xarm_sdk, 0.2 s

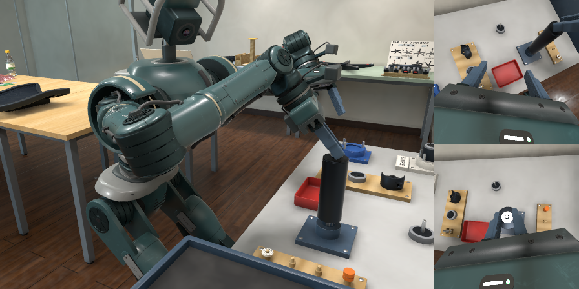R 503 -112 988, 62 14 -77, 25 -97 2, 24. L 439 92 1005, 53 -37 -76, -57 -82 0, 80. Base. Camera 610 -804 1245, -45 82 -35, 88 47 -1
right.set_servo_cartesian([503.4, -112.2, 987.5, 178.3, -39.7, 15.6])
right.set_gripper_position(184)
left.set_servo_cartesian([439.3, 91.6, 1004.9, -180.0, -40.5, -34.8])
left.set_gripper_position(618)
base.move(0.0, 0.0, 0.0)

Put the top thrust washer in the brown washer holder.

right.set_servo_cartesian([503.4, -111.6, 987.8, 178.4, -39.7, 15.4])
right.set_gripper_position(121)
left.set_servo_cartesian([439.3, 91.7, 1004.9, -180.0, -40.5, -34.8])
base.move(-0.2, 0.0, 0.0)
